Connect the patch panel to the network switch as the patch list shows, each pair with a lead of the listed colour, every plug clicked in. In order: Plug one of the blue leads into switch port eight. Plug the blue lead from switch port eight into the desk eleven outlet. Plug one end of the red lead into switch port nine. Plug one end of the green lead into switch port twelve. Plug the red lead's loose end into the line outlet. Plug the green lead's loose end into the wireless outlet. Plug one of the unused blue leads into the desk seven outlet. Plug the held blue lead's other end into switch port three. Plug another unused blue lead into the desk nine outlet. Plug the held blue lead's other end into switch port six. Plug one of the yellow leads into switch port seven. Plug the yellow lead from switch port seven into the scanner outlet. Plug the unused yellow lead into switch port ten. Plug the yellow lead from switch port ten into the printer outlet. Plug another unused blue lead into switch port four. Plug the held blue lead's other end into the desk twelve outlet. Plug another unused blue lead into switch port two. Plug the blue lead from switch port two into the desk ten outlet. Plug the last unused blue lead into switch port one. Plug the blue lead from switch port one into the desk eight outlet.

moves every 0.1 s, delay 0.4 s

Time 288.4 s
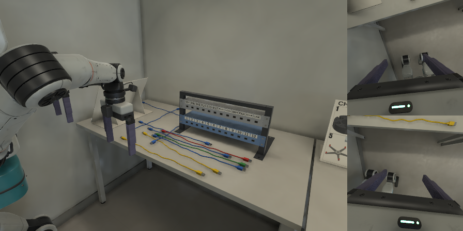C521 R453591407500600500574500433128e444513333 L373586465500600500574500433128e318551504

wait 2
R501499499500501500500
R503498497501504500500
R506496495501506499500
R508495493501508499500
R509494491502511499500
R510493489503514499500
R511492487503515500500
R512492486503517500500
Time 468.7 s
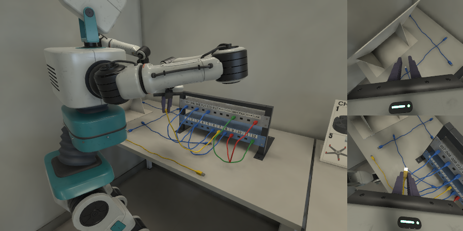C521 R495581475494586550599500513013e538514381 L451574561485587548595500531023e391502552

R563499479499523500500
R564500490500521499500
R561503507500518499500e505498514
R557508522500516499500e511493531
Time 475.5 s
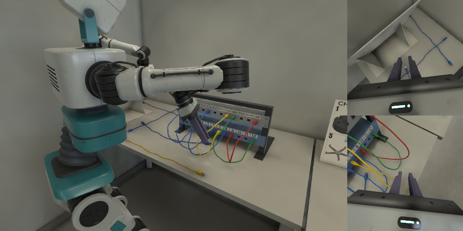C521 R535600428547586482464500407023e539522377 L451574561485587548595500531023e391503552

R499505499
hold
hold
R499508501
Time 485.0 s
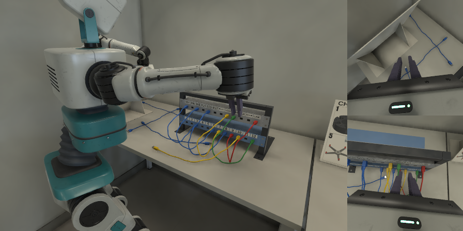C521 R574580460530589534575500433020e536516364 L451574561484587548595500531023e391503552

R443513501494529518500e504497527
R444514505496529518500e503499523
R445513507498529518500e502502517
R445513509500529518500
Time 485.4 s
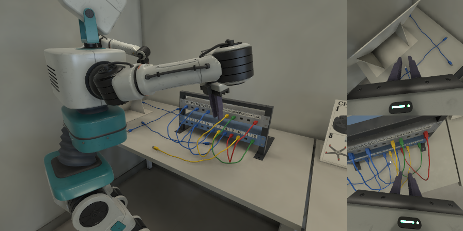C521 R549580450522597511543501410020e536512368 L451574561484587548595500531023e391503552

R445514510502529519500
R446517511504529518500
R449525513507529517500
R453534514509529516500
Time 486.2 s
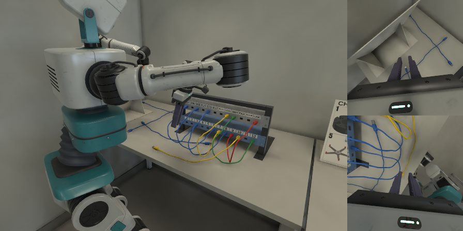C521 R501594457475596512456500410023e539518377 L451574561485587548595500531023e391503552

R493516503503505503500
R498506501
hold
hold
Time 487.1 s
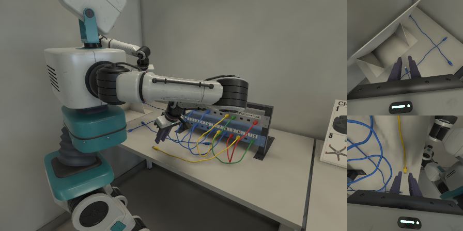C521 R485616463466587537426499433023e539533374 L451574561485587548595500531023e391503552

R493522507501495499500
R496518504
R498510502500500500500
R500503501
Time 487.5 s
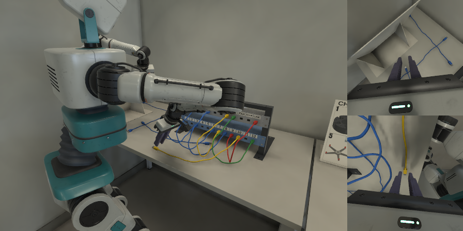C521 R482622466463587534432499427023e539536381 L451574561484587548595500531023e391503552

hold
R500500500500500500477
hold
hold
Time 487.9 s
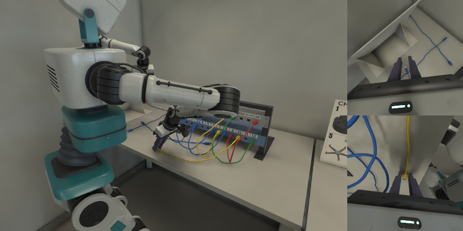C521 R480630468462587532435500424023e538541386 L451574561485587548595500531023e391503552

hold
hold
hold
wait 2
R501486499e502489498
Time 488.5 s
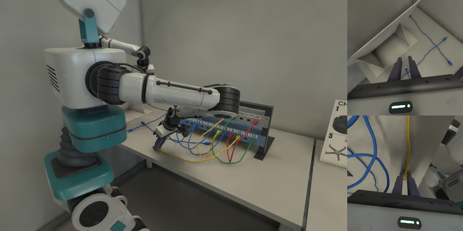C521 R480630468462587532435500424013e538541386 L451574561485587548595500531023e391503552

R502470499500501500500
R503455499500503500500
R504445498500507500500
R509442497499514500500e500468479 Le500499500
R516443496499522501500e497468475
R527449494500527501500
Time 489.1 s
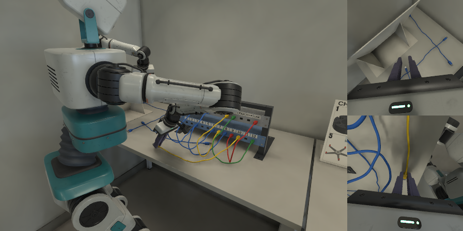C521 R481623468462587533435500424013e539537384 L451574561484587548595500531023e391503552

R538456491500530500500
R546466489500532500500
R551475489500533500500
R555482491499533500500
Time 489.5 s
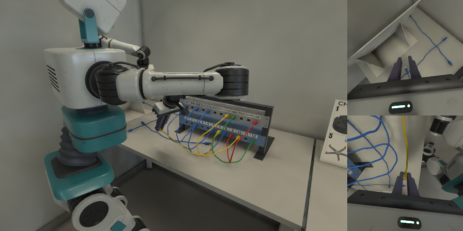C521 R485598467470587540420500440013e539524374 L451574561484587548595500531023e391503552

R558487495499533499500e495493488
R560491503500532499500e499491501
R562496510500532499500
R561502516500530500500
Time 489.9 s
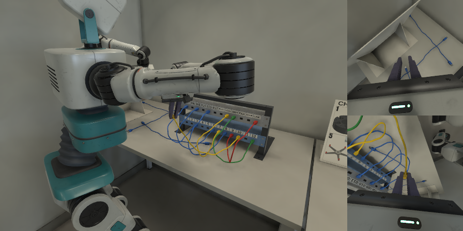C521 R504582462492586550401500484013e534518358 L451574561485587548595500531023e391503552

R558507521500526499500
R550518524500518499500
R540526526500510499500e508507533
R528523524500505499500e505504528
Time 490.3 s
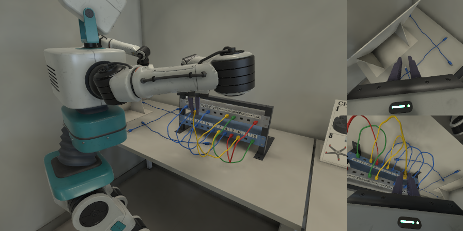C521 R531578462516587547406500533013e534515357 L451574561485587548595500531023e391503552

R518515520
R509507513
hold
hold
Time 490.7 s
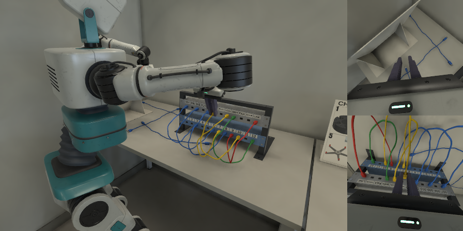C521 R553585472529587540419500559013e538517371 L451574561485587548595500531023e391502552

R500501500
hold
hold
hold
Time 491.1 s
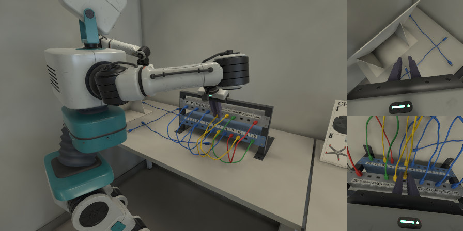C521 R558589478530587540420500560013e539518377 L451574561485587548595500531023e391503552

R501500501
R502500502
R503500503
R503500504
R503500505
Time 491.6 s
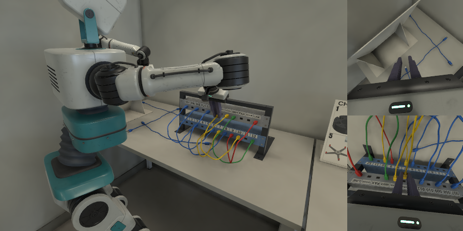C521 R558589478530587540420500560013e539518377 L451574561485587548595500531023e391503552

R503500505
R503500505
R503499504
R503499504
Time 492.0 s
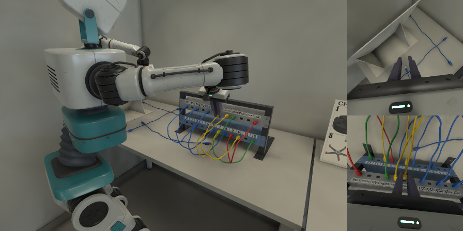C521 R559589479530587540420500560013e539518378 L451574561484587548595500531023e391503552

R504499505
R505499506
R505499507
R505499507
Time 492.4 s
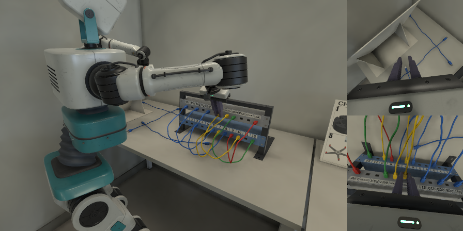C521 R560589481530587539420500560013e539518380 L451574561485587548595500531023e391503552

R506499507
R506499507
R505499506
R506499508
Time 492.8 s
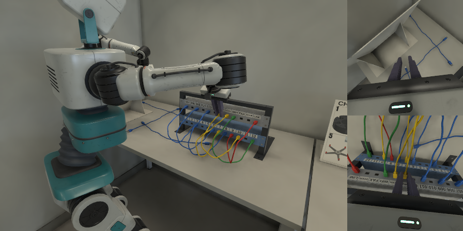C521 R561589482529587539420500560013e539518382 L451574561485587548595500531023e391503552

R507499509
R501501501501500500500
R501500501502500499500
hold
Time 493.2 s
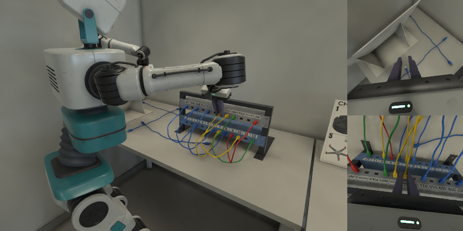C521 R562589483529588538420500560013e539519383 L451574561485587548595500531023e391503552

hold
hold
hold
R501499502501500499500 L501515496500499500500
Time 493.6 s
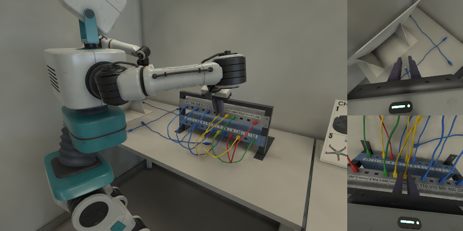C521 R562589483529587539420500560013e539519383 L451574561484587548595500531023e391503552

L501532492500498500500
L501548488500494500500
L500558484500490500500
L500561483500488500500e533524500
L501558485500488500500
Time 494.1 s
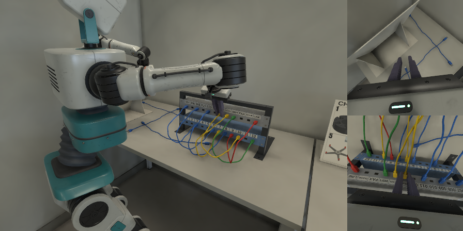C521 R562589483530587539420500560013e539519383 L451576560484587548595500532023e392504552

L501547489499492499500
L500533493499496499500
L500517497
L500506499
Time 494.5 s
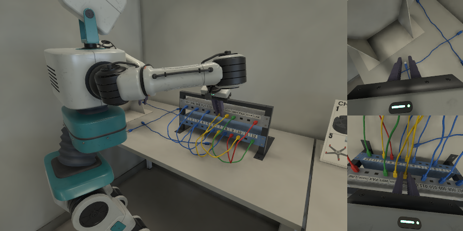C521 R562589483530587539420500560013e539519383 L451600554477586545589500545023e404513553

hold
L500500500
hold
hold
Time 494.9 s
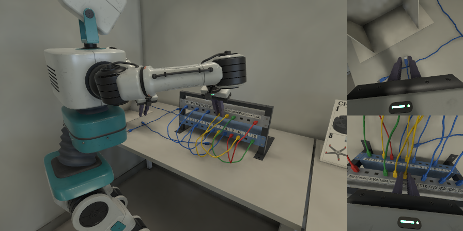C521 R562589483530587539420500560013e539519383 L451616551474586543585500552023e411521552

L501508499499500499500
L501516498498500499500
L500522498497500499500
L500525498497501498500
L500522499
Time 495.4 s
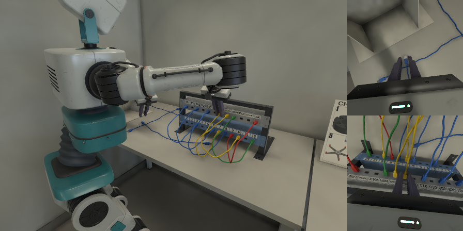C521 R562589483530587539420500560013e539519383 L451616550474587543585500552023e410521552

L500517500
L501510500
L500503500
hold
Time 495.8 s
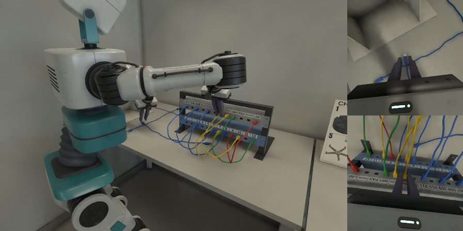C521 R562589483530587539420500560013e539519383 L452625550476589539586500552023e411526552

L500500500500500500477
hold
L500500500
hold
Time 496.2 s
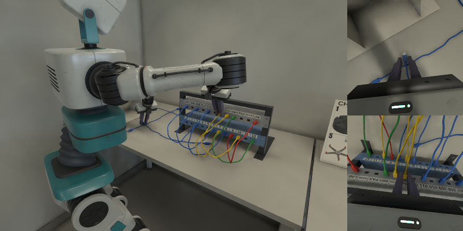C521 R562589483530587539420500560013e539519383 L452630549476589539586500551023e412529552

hold
hold
hold
hold
R501499501
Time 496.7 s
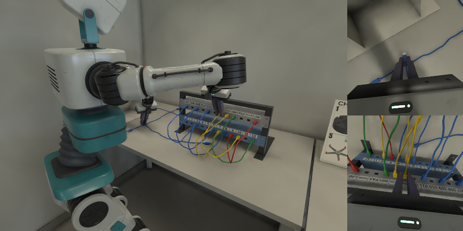C521 R562589483530587539420500560013e539519383 L452629549476589539586500551014e412529552

R500499500501500499515
R500499500501500499507
hold
hold
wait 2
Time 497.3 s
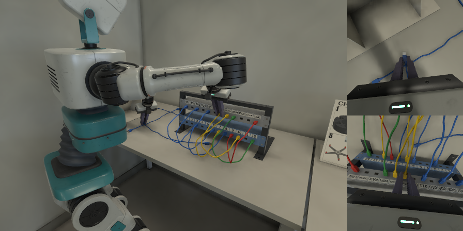C521 R562589483530587539420500560013e539519382 L452629550476589539586500551013e412529552

R500498500 L500498500
R498486498 L500489500
R493473494500498501500 L500478500
R476470485497491502500 L498464499
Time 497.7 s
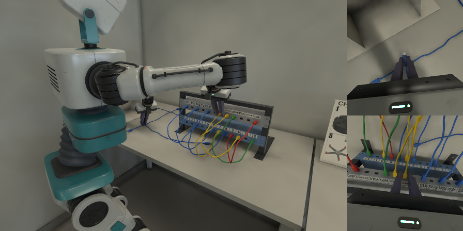C521 R562589483530587540420500560020e539519382 L452629549476589539586500551013e412529552

R458473478493484504500 L496454499501500501500e489472501
R445480481490477505500 L491449499503500502500
R439487490489472505500e498488505 L486448499503502503500
R440494504487470504500e499487526 L481449502502505502500
